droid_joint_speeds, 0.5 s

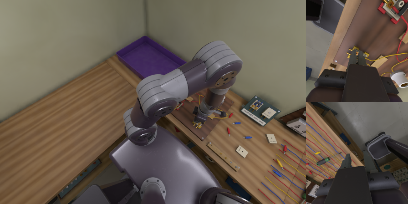R joints 70 20 8 111 0 40 46, 187 -530 172, 0 0 -100, -90 43 0, 40. L joints -25 23 33 108 0 17 135, 356 53 43, 0 0 -100, 94 35 0, 8. Torso joints 699. Base. Camera -13 44 742, 34 34 -88, 71 -70 0

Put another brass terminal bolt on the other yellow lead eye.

[0.00, 0.00, 0.00, 0.00, 0.00, 0.00, 0.00, 0.58, 0.01, 0.03, 0.01, -0.02, 0.00, -0.02, 0.00, 0.94, 0.000, 0.000, 0.000, 0.000]
